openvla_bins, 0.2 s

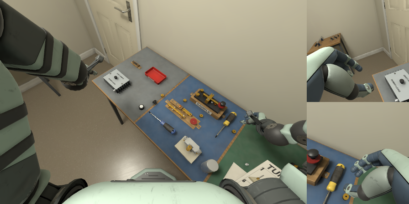R 424 81 631, -26 19 95, 83 -46 32, 23, tips 12 21 104, 19 57 105, 5 57 106, -8 34 55. L -262 -135 575, 19 -1 98, 81 57 -15, 18, tips 13 -18 105, 13 -61 106, 6 -37 62, -9 -34 55. Base. Head 0 58. Camera 747, 0 -53 -85

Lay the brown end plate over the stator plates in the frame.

139 138 127 136 110 106 73 128 128 128 128 128 128 128 128 128 128 128 128 128 128 128 128 128 128 57 128 128 128 128 128 128 128 128 128 128 128 128 128 128 128 128 128
